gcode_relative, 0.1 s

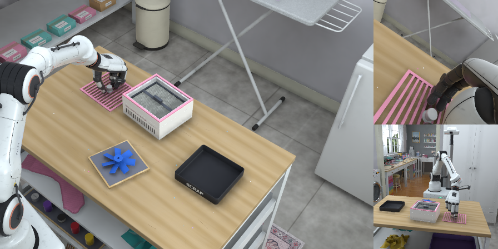R 702 367 30, 1 -1 -100, 100 7 1, 33, tips 21 38 176, 34 93 178, 8 92 177, -14 58 83, -31 58 75. Base. Camera -117 -863 1318, 50 49 -71, 73 -68 6

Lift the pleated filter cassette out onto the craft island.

G91 G1 X0.0 Y0.0 Z0.0 A0.0 B0.0 C0.0 S34.8
M100 (ring) 0.3 -1.0 -0.4
M100 (little) -0.9 0.7 -0.7
